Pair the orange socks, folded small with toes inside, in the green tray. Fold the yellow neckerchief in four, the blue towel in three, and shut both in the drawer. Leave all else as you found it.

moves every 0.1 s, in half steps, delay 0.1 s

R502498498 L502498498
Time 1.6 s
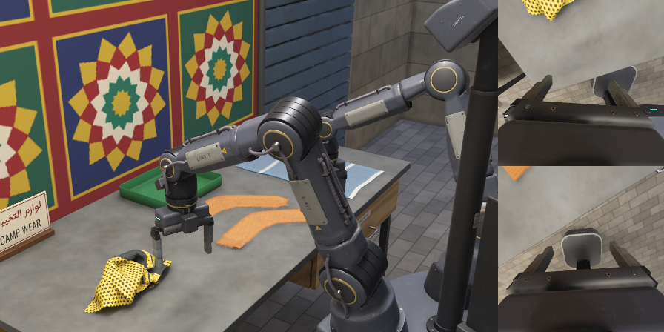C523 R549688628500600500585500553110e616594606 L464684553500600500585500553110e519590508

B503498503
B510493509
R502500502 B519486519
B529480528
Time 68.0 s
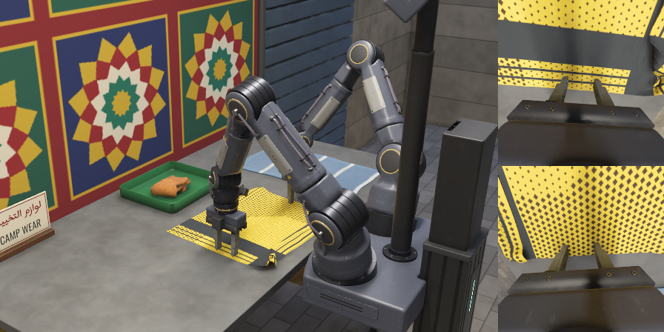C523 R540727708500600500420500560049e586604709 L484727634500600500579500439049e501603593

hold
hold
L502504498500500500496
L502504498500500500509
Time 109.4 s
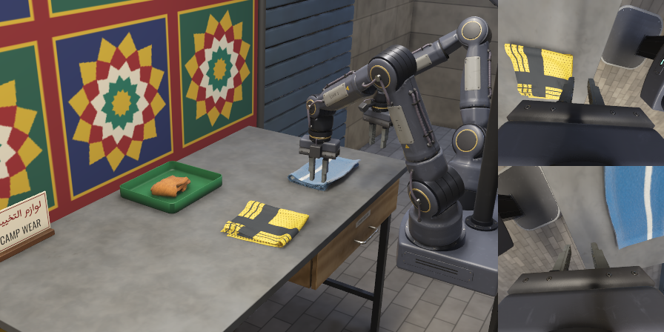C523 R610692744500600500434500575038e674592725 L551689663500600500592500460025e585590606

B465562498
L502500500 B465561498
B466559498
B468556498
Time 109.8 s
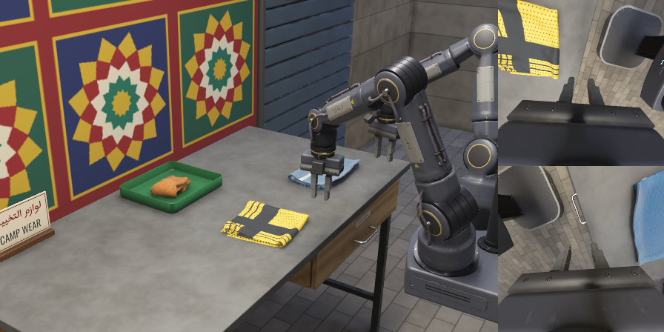C523 R610692718500600500434500575038e673592695 L550690638500600500591500459025e584590577

B471551498
B473547498
B476542499
B479536499
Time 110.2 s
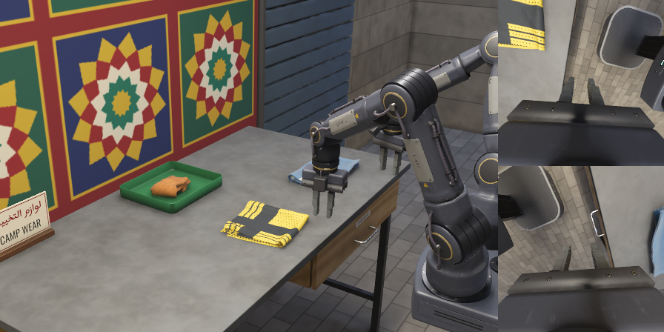C523 R609692693500600500435500576038e673592672 L549690614500600500591500459025e582590554

B482531499
B486524499
B490518499
B494511499
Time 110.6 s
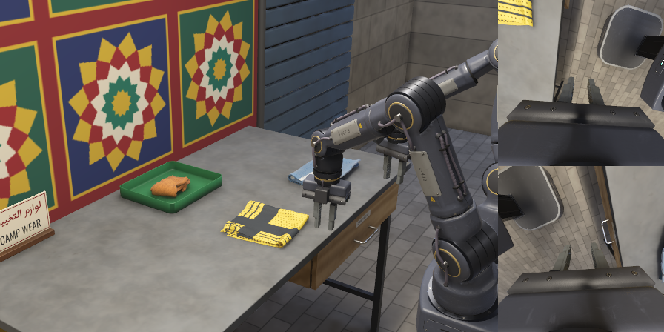C523 R609692679500600500435500576038e672592659 L548690600500600500591500458025e582590542

B497505500
hold
hold
hold
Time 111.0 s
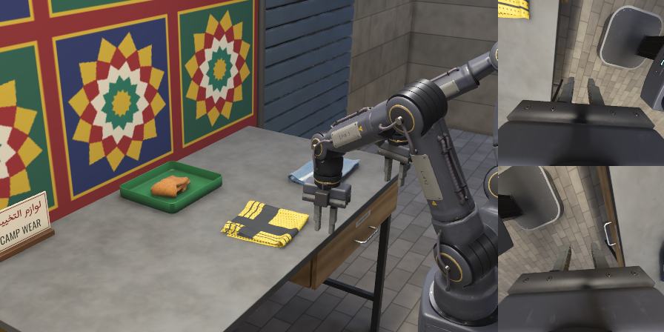C523 R609692678500600500435500576038e672592658 L548690598500600500591500458025e582590540

hold
R504534523504492515500 L485510528500500500505
R509572548507484532500 L469520558500502500509
R513590561508480538500 L462526573
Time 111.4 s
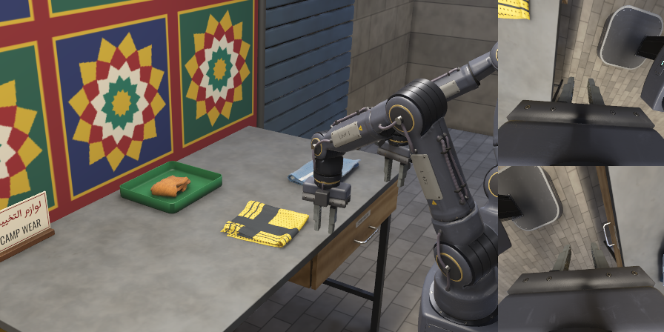C523 R609700682490599502431492572038e673593660 L545692604500600500591500458025e578592546

R513588561508480538500 L462524571500502500513
R511584556508482538500 L463522567
R510580554508482538500 L463522565502502500506
R512580553508482536500 L463522565
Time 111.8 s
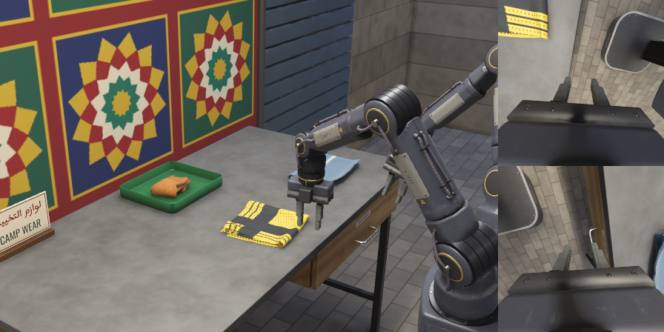C523 R611716693466594503427471562038e677602673 L537696617501600499590499457043e571600560

R512576553509482534500 L466520563502502502505
R512578553508482536500 L465522565
R511580556508482538500 L463524567500502500504
R509578556508482538500 L463522565
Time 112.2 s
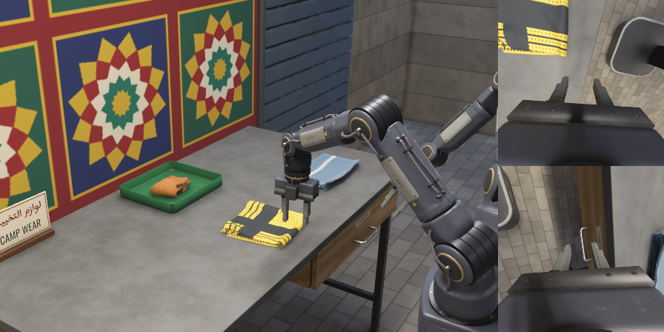C523 R613735706440580501430448549038e699630690 L529702633500600500590500456052e566610572

R506576552508484536500 L464522561
R488572535506488525500 L475516545502502502500
R467568519503492517500 L484510526
R451560504503496509500 L490502511
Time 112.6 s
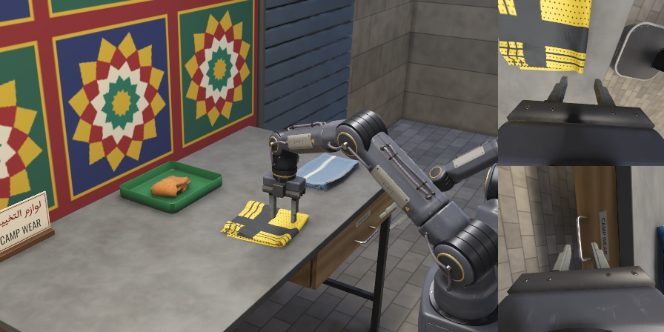C523 R611751715426567498438433540038e713665692 L523706644500600500589500455052e563620581

R447552500
R452540496
R466528497500500500486
R482514497
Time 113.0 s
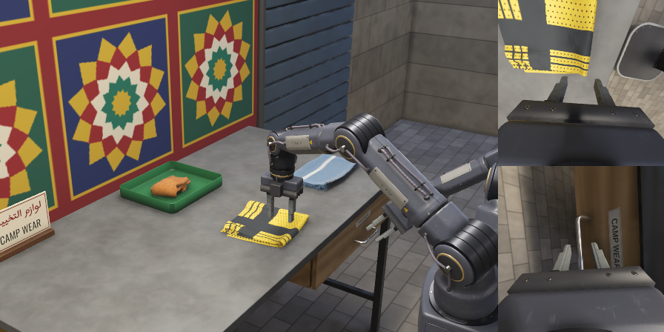C523 R602760715425566498439432540038e705675696 L522706644500600500589500455052e563621582

R492504497500500498474
hold
R498500498500498500462 L500500498
hold
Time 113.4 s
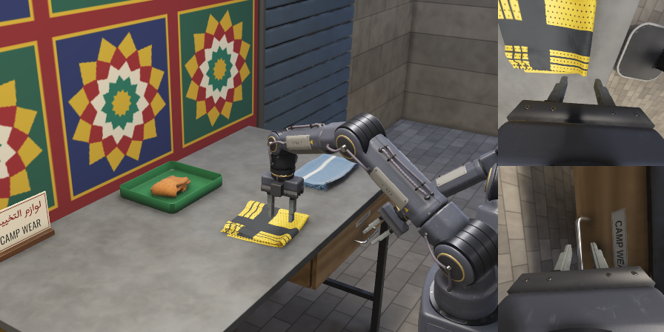C523 R600761715425566498438432540021e704675696 L523706644500600500589500455052e563621582

hold
hold
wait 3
L499498496
hold
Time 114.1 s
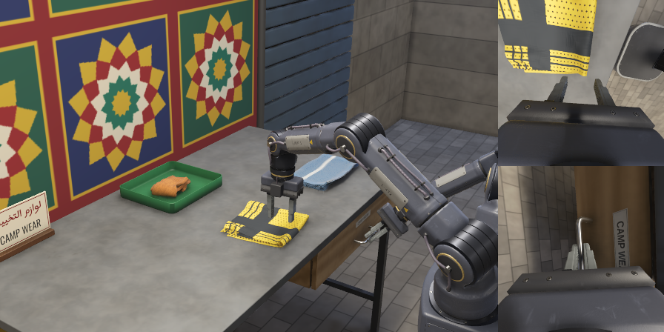C523 R600761715425566497438432539010e704676696 L522706644500600500589500455052e563621581

hold
hold
R511496492
R525496484500502500500
R554496466498502498500
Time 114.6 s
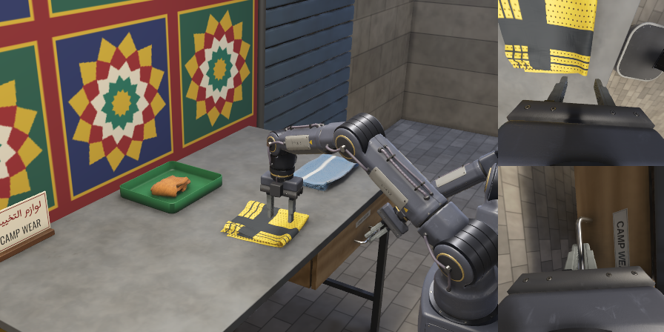C523 R601761714425566497439431539010e705676696 L522706644500600500589500455052e563621581

R579496448497502493500
R593496440495502493500
R593496440495500493500e558462467
R593496440493500493500e559460463
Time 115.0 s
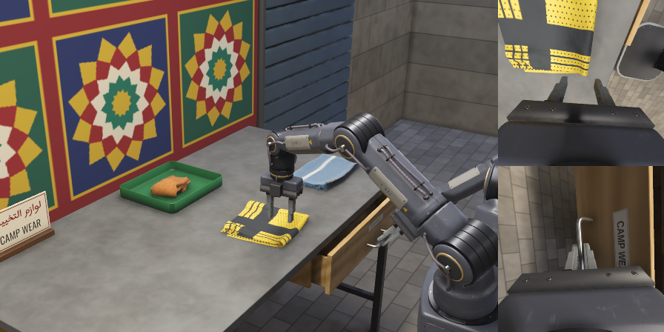C523 R614761706427568498437433540010e717670690 L522706644500600500589500455052e563621581

R595496440493500491500e562466455
R595496440493500493500e560472451 Le498504502
R597496438493500493500e561468445
R595496440493500493500
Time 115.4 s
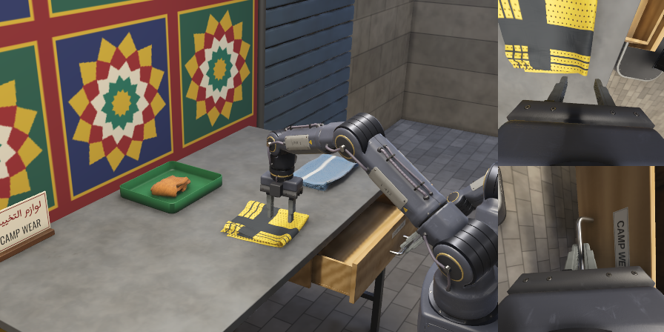C523 R632762694430571496434438542010e729665680 L522706644500600500589500455052e563621581

R595496440493500493500
R597496440493500493500
R592496442493500493500
R576496453
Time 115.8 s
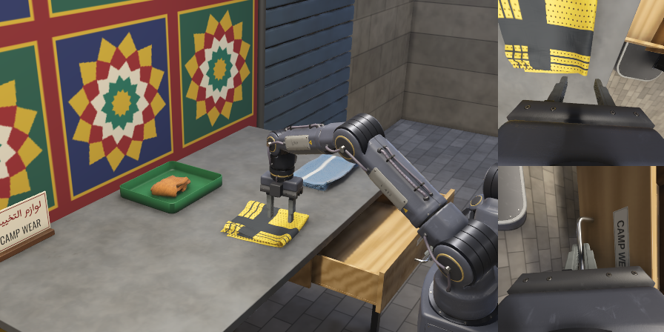C523 R649762683433574494432441544010e740660667 L522706644500600500589500455052e563621581

R558496465
R538496480496500497500
hold
hold
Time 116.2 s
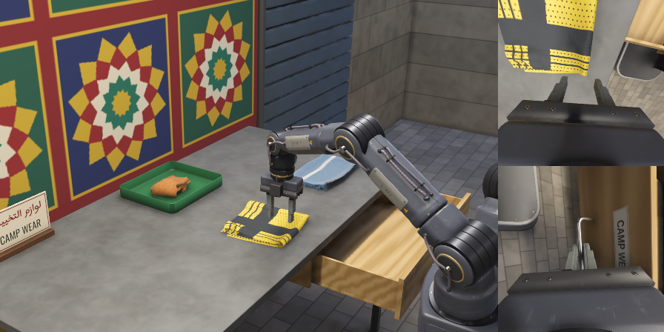C523 R657762678434575493431443544010e744659661 L522706644500600500589500455052e562621581

R500498498500500500500
hold
hold
hold
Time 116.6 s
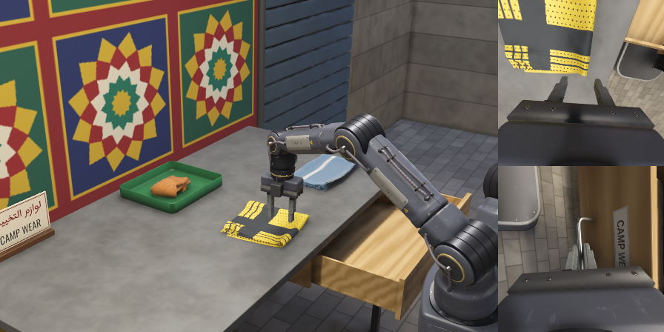C523 R657762678434575493431443544010e743659662 L523706644500600500589500454052e563621582

R500498498
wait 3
R500498498500500500510
R505498497498500500507
R511496496498498500524
hold
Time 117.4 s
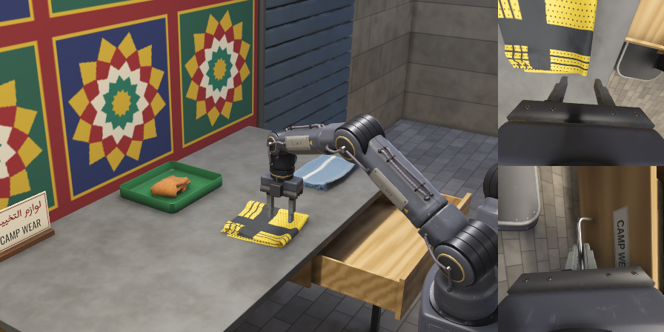C523 R657762678434575493431443544010e743659662 L522706644500600500589500455052e562621581

R515492496498498500528
R522476500
R532456503498500498500
R530432501497504491500
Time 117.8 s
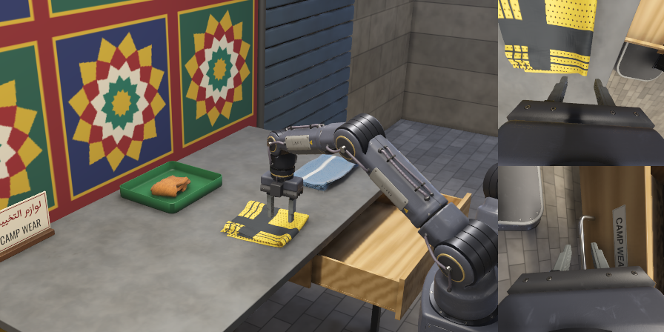C523 R663755678435576491430445545038e745654657 L522706644500600500589500455052e562621581

R522414500499506484500
R508402499498508475500
R494400499496510473500
R475406502496510473500
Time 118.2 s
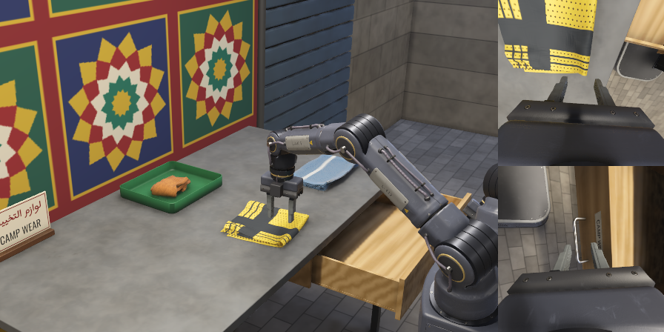C523 R664735678449586493424459551038e734625656 L522706644500600500589500455052e562621581

R461422506498510475500
R441436515502508476500
R426450521503504478500
R413460527505502483500e398454530
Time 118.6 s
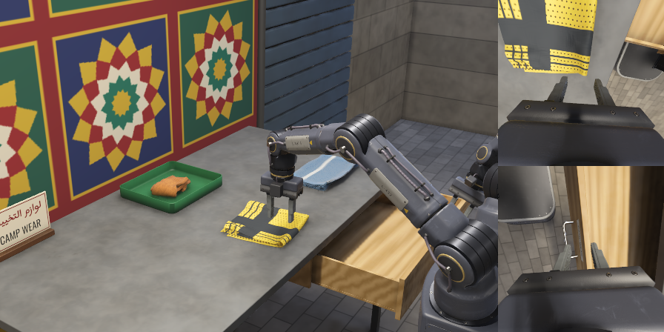C523 R653724681463593496421471554038e710604659 L522706644500600500589500455052e562621581

R406466530507500483500e422480534
R405470527507500483500e435496538
R407470526504502485500
R402468521504504485500
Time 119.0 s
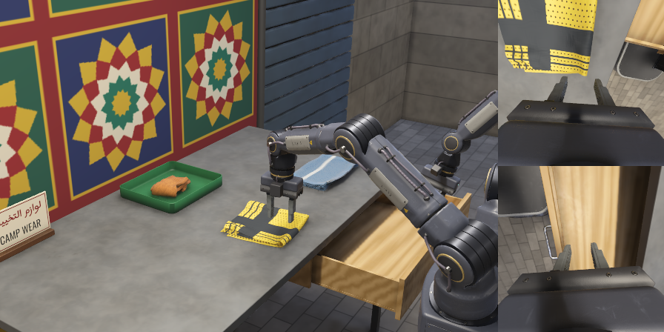C523 R633717688475597500418479553038e694601666 L522706644500600500589500455052e563621581

R400466515504504485500
R400466506504504486500
R399466500502504488500
R398464492500506488500
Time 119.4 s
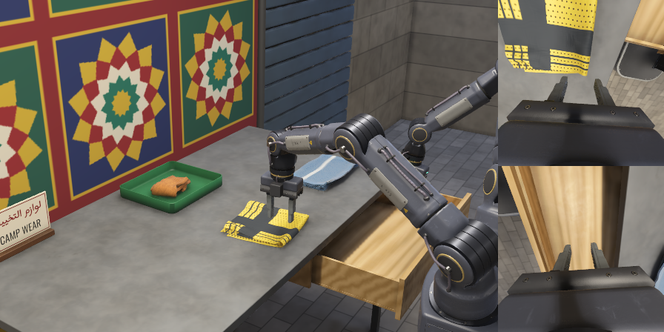C523 R612711690486599503418487555038e681604675 L522706644500600500589500455052e563621581

R399464486500506490500
R400470482499504492500
R398476482499502492504
R398484482499500492500e410544528
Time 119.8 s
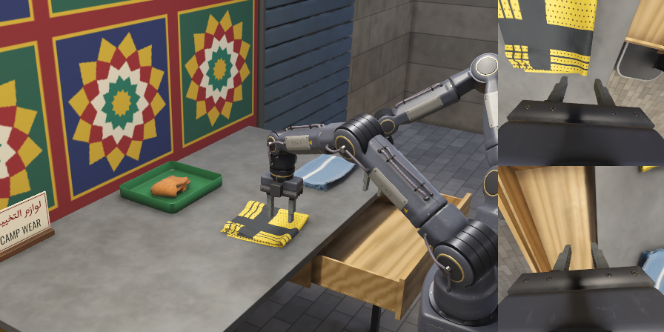C523 R590704687494600502419493558038e664610681 L522706644500600500589500455052e563621581

R394490481499496494507
R395498483499492496500
R391502485498488498504
R393506485498486498500
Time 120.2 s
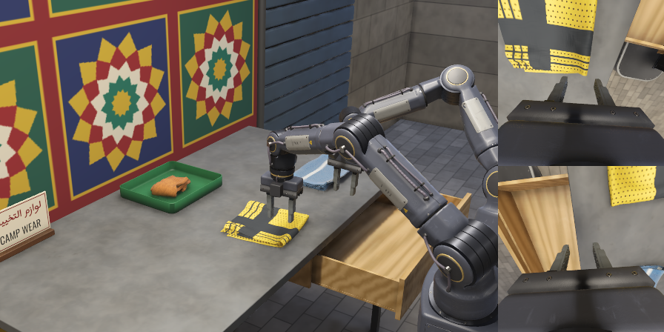C523 R567704684498600501416498554048e643620684 L522706644500600500589500455052e563621581

R393508485498486498504
R393508487500488498500
R397506488500488500500
R431502489500492500500
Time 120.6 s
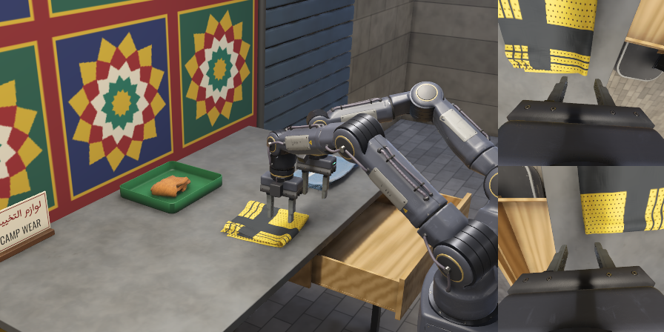C523 R544706681500600499411500546052e622632679 L522706644500600500589500455052e563621581

R474500496
hold
hold
hold
